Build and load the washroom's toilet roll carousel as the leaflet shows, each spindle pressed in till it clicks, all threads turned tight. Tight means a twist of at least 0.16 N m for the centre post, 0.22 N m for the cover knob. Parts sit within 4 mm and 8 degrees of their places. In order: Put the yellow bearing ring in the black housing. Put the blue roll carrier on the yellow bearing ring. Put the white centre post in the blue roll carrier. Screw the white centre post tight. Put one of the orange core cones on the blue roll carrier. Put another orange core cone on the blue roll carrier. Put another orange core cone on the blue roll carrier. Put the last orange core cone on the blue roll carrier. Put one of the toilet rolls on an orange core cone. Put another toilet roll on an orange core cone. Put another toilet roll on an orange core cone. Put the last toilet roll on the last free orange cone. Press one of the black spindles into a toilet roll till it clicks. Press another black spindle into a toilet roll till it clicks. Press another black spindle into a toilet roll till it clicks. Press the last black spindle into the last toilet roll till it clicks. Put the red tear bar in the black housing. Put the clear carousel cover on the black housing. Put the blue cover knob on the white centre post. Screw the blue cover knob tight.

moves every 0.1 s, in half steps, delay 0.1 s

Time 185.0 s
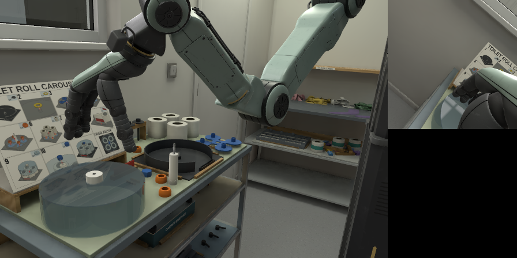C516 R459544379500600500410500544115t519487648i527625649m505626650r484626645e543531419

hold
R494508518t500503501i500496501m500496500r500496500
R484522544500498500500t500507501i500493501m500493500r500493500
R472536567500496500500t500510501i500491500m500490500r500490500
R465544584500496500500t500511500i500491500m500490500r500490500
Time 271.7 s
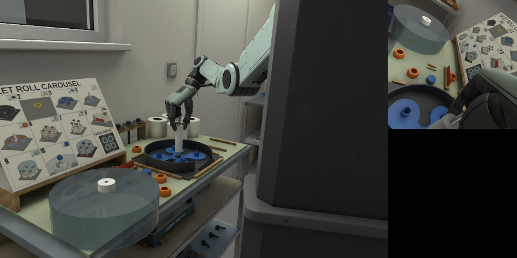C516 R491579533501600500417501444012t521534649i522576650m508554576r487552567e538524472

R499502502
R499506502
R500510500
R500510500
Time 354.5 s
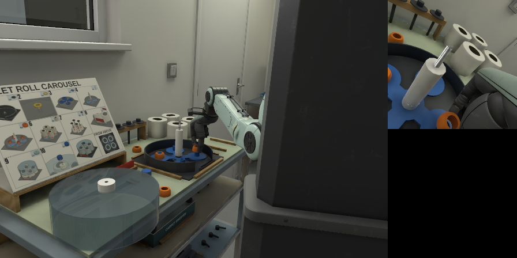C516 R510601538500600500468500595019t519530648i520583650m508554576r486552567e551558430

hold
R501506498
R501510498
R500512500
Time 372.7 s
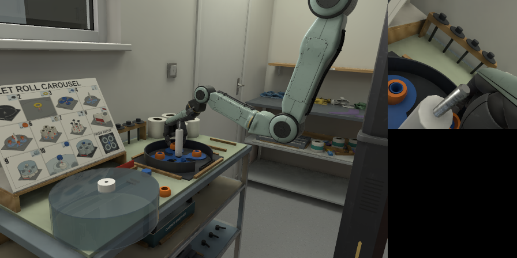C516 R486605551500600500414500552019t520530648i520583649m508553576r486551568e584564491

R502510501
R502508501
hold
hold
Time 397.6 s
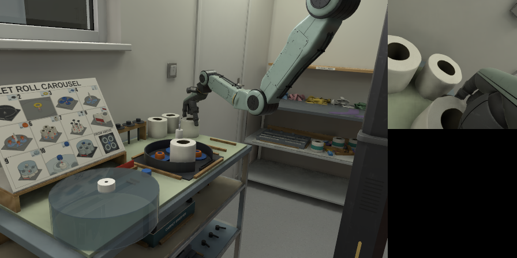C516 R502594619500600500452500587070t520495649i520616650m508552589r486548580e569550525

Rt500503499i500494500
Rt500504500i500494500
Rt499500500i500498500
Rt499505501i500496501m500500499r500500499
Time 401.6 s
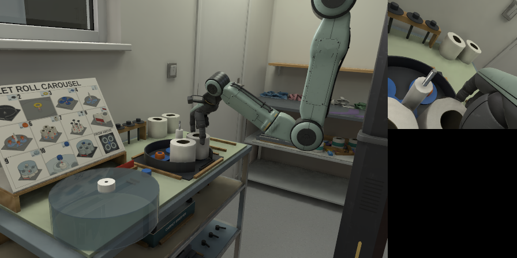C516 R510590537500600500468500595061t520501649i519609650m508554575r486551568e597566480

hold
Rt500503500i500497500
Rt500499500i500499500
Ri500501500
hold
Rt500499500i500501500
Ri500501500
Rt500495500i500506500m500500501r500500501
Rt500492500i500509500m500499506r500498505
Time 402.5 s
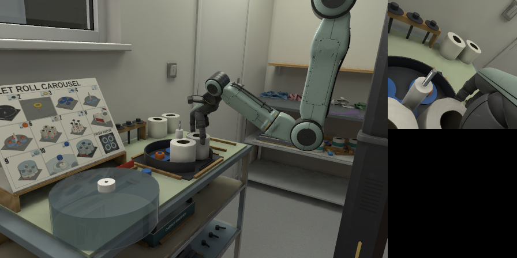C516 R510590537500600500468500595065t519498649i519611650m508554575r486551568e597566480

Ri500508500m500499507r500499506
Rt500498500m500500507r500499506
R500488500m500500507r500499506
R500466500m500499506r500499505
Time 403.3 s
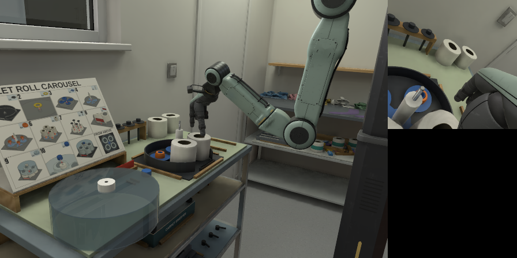C516 R507578542500600500466500594075t519492649i519619650m508552589r486549579e587565485

R445492582500490500500
R443500585500488500500
R443506585500488500500
R444510583502490501500
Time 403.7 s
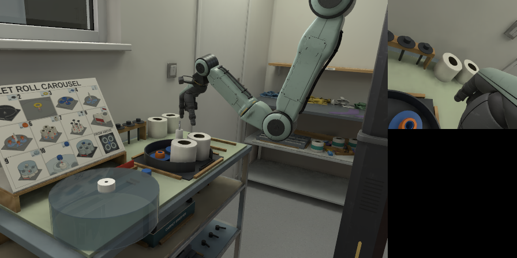C516 R495576560501600499458501591075t519492649i519619650m508552589r486549579e573561497

R444514583503490502500
R444514583502488501500
R444514583501488503500
R443514585502490504500
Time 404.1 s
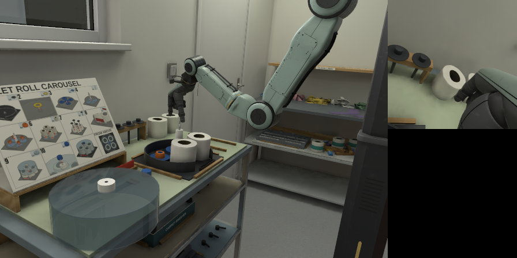C516 R482579578501600499450501587075t519492649i519619650m508552589r486549579e562554509

R444516583502490501500
R445516582502488501500
R446516580502488504500
R449516575502490504500
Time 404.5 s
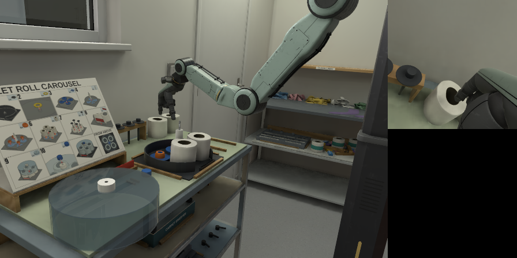C516 R470582597501600499443502582075t519492649i519619650m508552589r486549579e552543522

R455514564502492501500
R464512550502494501500
R475510534502496504500
R489506515
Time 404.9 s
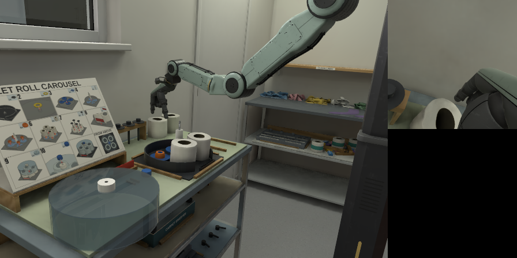C516 R461585611501600499438501579075t519492649i519619650m508552589r486549579e545532532

hold
hold
hold
hold
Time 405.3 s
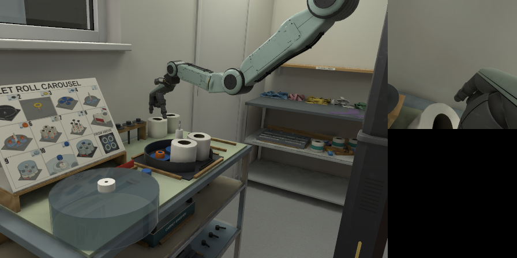C516 R460585612500600500438500578075t519492649i519619650m508552589r486549579e545532532

R500522500
R500542500
R500542500
R500530500
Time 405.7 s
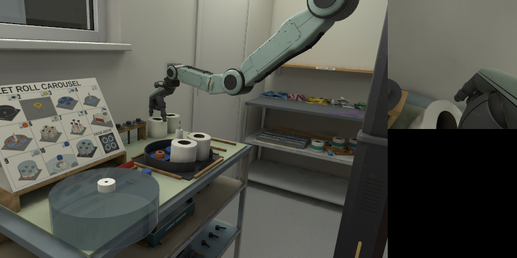C516 R460591612500600500438500578075t519492649i519619650m508552589r486549579e545532532

R501516498
R501506498
hold
Ri500502499
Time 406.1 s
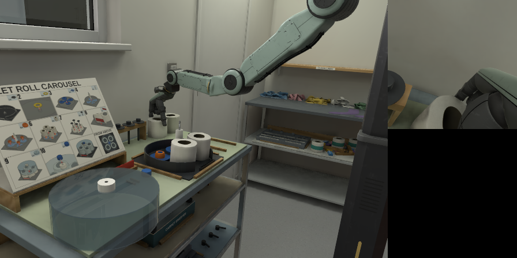C516 R460594611500600500438500578075t519492649i519619650m508552589r486549579e545532531

Rt500501500i500503499
Rt500504500i500502499
Rt500504500
Rt500504499
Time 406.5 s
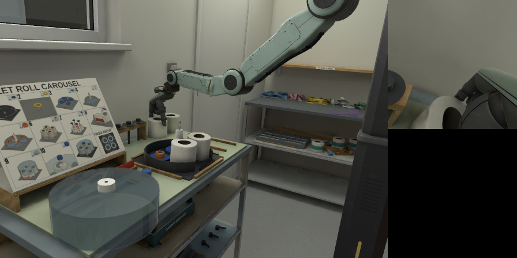C516 R460594611500600500438500578072t519495649i519618650m508552589r486549579e545533531

Rt500499500i500503499
Rt500503501i500499500m500500499r500500499
Rt500507502i500496501m500500496r500500496
Rt500509502
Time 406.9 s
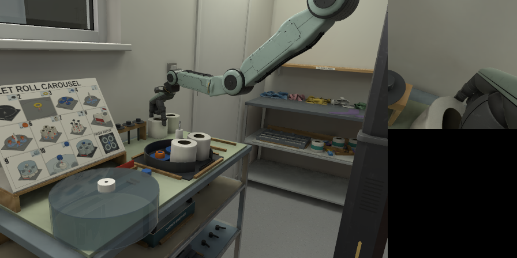C516 R460594611500600500438500578070t519495649i519615651m508552589r486549579e545533531

R500496500i500499500m500500496r500500496
R500478500m500500496r500500497
R499454497m500500496r500500497
R501428487t500504500m500500496r500501497
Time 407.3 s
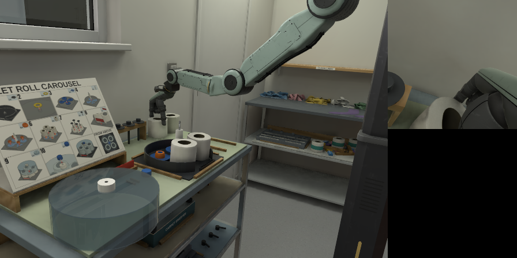C516 R460591611500600500438500578065t519499650i519613652m508552583r486549574e545533531

R503412474500502500500i500501500m500500496r500501497
R506412457498506499500m500500496r500501497
R510422443499508497500t500493498i500511497m500500510r500499508
R505456459t500497499i500505498
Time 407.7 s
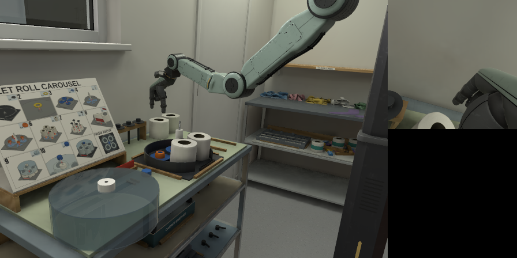C516 R461572604499600500440499580061t519502650i520612652m508552578r486550570e546537526

R501488487t500500499i500503498
Rt500504500
R501502503500500500500t500504500i500505498r500500501
Rt500504500i500505498
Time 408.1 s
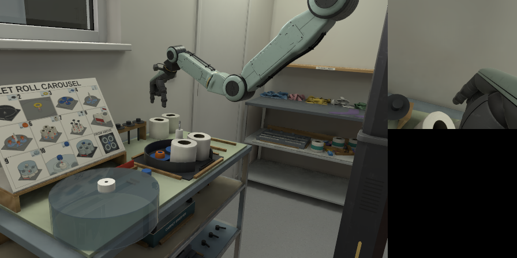C516 R462569601500600500441500581062t520502649i520611652m508552590r486548579e546537525

Rt500504500i500509498
Rt500504500i500510498
Rt500504500
Rt500504500
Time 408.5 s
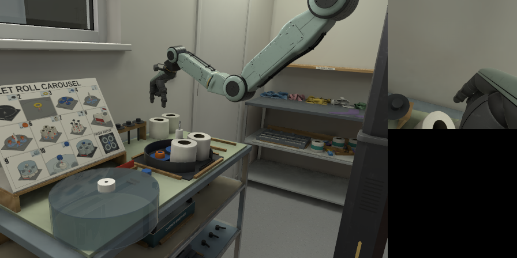C516 R462569601500600501441499581061t520506649i520619650m508552590r486548580e546537525

Rt500504500
Rt500504500
hold
Rt500503500
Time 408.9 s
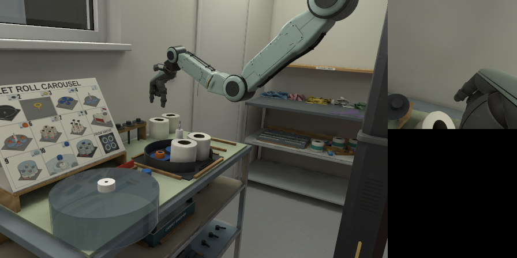C516 R462569601500600501441499581056t520511649i520619650m508552590r486548580e546537525

hold
Rt500502500
Rt500502500
Rt500502500
Rt500502500
Rt500502500
Rt500502500
hold
Rt500502500
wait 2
Rt499501500
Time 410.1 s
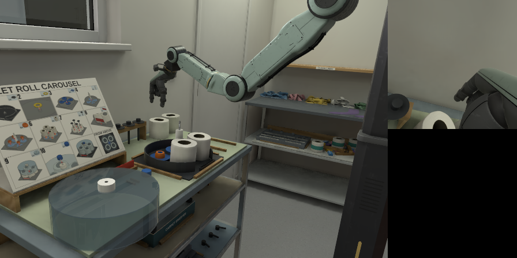C516 R462569601500600501441499581050t520517649i520619650m508552590r486548580e546537525

Rt499501500
hold
Rt500501500
hold
Rt500501500
Rt500498500i499500500
Rt501502499i500496501m500500497r500500498
Rt500498500i500501500m499500500r501500500
Rt500501500i500499499m500500501r500500501
Rt500501500i500499499r500500501
Ri500499499
Ri500503498
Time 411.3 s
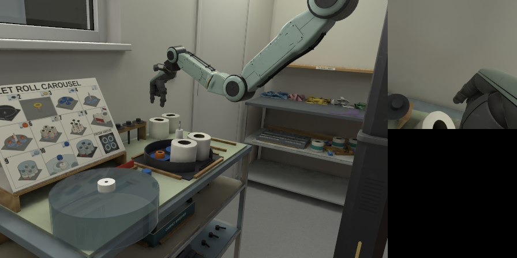C516 R462569601500600501441499581044t520519649i520612652m508552590r487548580e546537525

Rt500502500i500505498
Ri500505498
Ri500506498
Rt500502500i500510497
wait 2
Rt500502500
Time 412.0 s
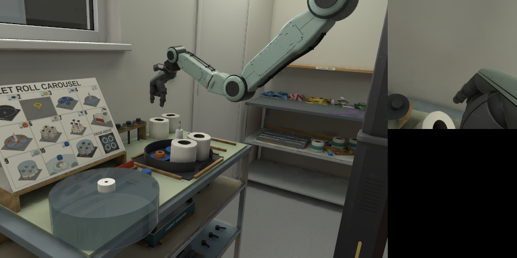C516 R462569601500600501441499581043t520522649i520616651m508553590r487548580e546537525

hold
hold
hold
Rt500501500
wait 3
Rt500501500
Rt500498500i500503499
Rt500502499i500499500m500500498r500500498
Rt500499500i500503499m499500500r499500500
Rt500501500i500503498r500500501
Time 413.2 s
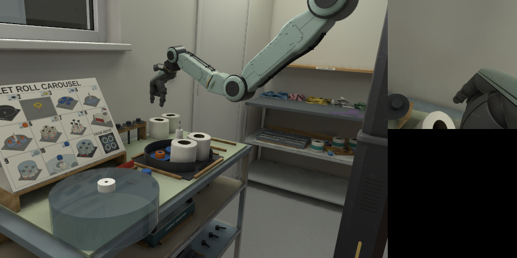C516 R462569601500600501441499581039t520524648i520613652m508552589r486548579e546537525

Rm500500501r500500501
hold
hold
Rt500501500
Ri500509497
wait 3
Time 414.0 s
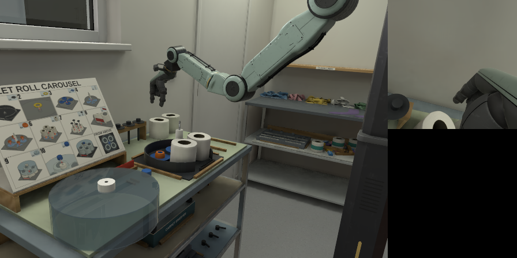C516 R462569601500600501441499581040t520525648i520615651m508553590r486548580e546537525

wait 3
Rt500496500
Rt500499500i500502500m500500499r500500499
Rt500504499i499498500m500499496r500500496
hold
Rt500496501i500504499m500500501r500500501
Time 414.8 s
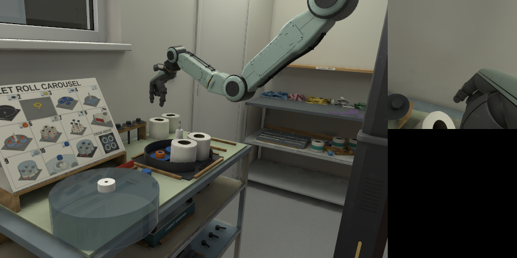C516 R462569601500600501441499581037t520527648i519614651m508552587r486548577e546537525

Rt500497501i500502499r500500503
Rt500499501i500499499
hold
Ri500497500
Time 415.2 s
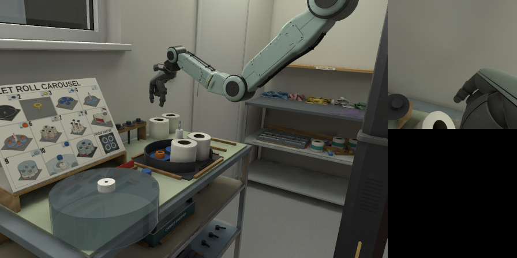C516 R462569601500600501441499581039t520525649i519614650m508552589r486548580e546537525

Rt500502500i500496500
Ri500496500
Ri500497500
Rt500502500i500496500
hold
Ri500496500
Rt500502500i500496500
hold
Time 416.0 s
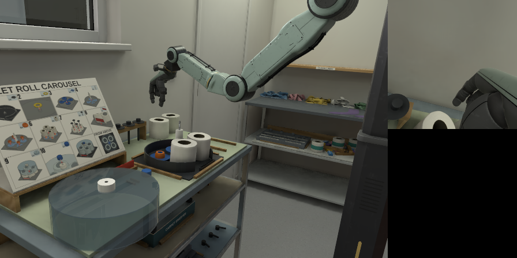C516 R462569601500600501441499581031t520528649i520605650m508552589r486548580e546537525

Rt500502500i500496500
Rt500502500i500496500
Rt500503500i500496500
Ri500496500
Rt500503500i500496500
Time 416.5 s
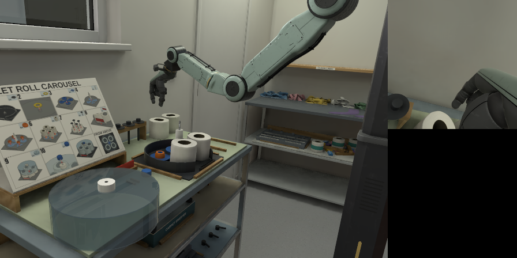C516 R462569601500600501441499581025t520532649i520599650m508552589r486548580e546537525

Rt500503500i500496500
Rt500503500i500495500
Rt500503500i500495500
Rt500503500i500495500
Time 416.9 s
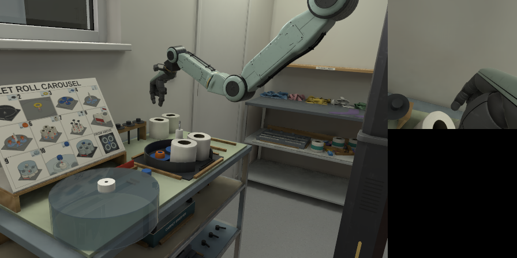C516 R462569601500600501441499581019t520535649i520593650m508552589r486548580e546537525

Rt500503500i500494500
Rt500503500i500494500
Rt500504500i500494500
Rt499504500i500494500
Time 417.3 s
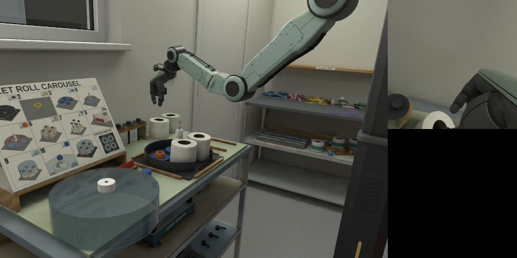C516 R462569601500600501441499581012t520539649i520587650m508552589r486548580e546537525

Rt499504500i500494500
Rt500504500i501494500
Rt500504500i501493500
Rt500504500i500494500
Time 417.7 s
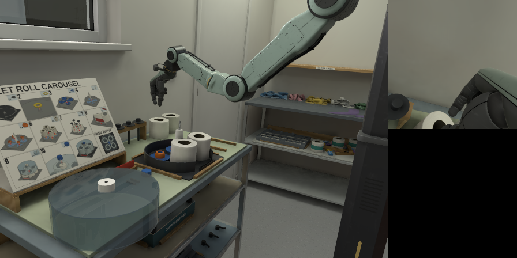C516 R462569601500600501441499581004t519543649i521580650m508552589r486548580e546537525

Rt500505500i500494500
Rt500505500i501494500
Ri501494500
Ri501494500
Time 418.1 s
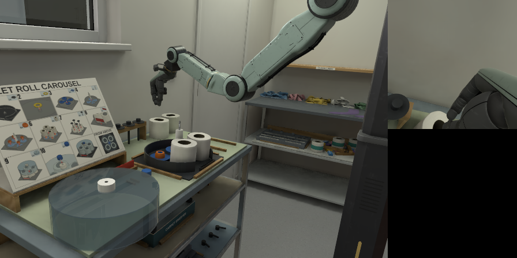C516 R462569601500600501441499581000t520549649i521572651m508552589r486548580e546537525

R499502502t500495500i500497500
R501520514500494500500t500491500i500502500
R503538530500486500500t500488500i499507500
R505552535497484501500t500488500i499510500
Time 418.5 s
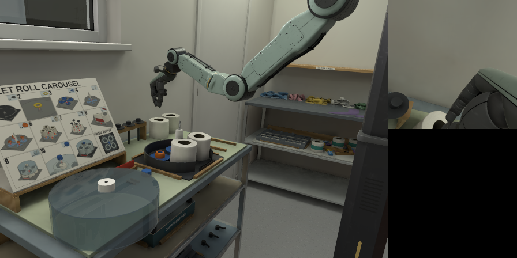C516 R462573604500600501437500578001t520542649i522571651m508552589r486548580e547537527

R503556534497484501500t500488500i498511500
R503554523500490500500t500488500i498511500
R502542508502496501500t500489499i499511499
R500524500t500489499i499511499
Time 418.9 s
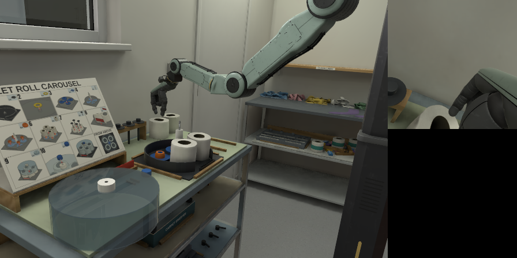C516 R463585609500600499431501572023t519527649i520585650m508552589r486548580e548535530

Rt500489500i500511500
Rt500488500i500511500
Rt500488500i500511500
Rt500489500i500511500
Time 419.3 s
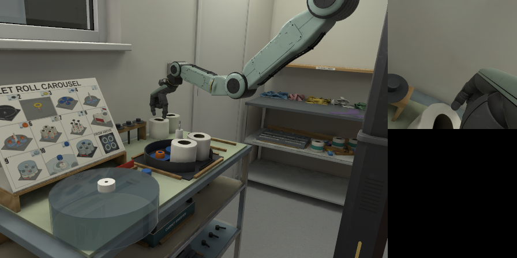C516 R463586609500600500431500572044t519513649i520599650m508552589r486548580e548535530

Rt500489500i500511500
Rt500489500i500511500
Rt500489500i500511500
Rt500489500i500510500
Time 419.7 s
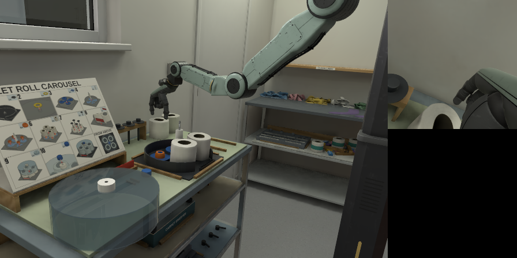C516 R463585609500600500431500572066t519499649i519614650m508552589r486548580e548536530

hold
hold
hold
hold
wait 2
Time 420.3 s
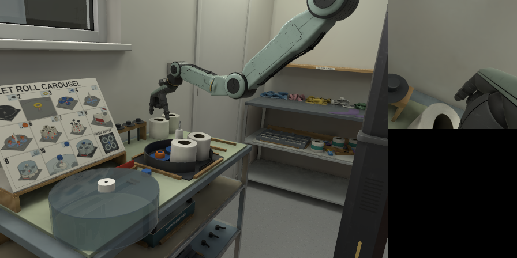C516 R463585609500600500431500572076t519492649i519620650m508552589r486548580e548536530

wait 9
R500502500
R501520498
R501540498
R501542498
R500532500
